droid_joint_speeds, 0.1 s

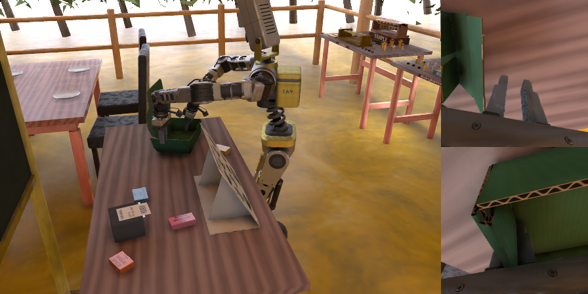R joints 79 34 -109 97 58 -61 75, 488 -143 25, 31 -1 -95, 0 100 -1, 8. L joints 104 47 -117 90 100 -72 32, 490 267 145, 1 0 -100, 13 99 0, 20. Torso joints 460. Base. Camera -50 1798 906, 16 -88 -45, -99 -17 -2

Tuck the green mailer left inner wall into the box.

[0.00, 0.00, 0.00, 0.01, -0.01, 0.00, 0.01, 0.99, -0.26, 0.02, -0.05, -0.09, -0.14, 0.25, 0.32, 0.81, 0.000, 0.000, 0.000, 0.00]
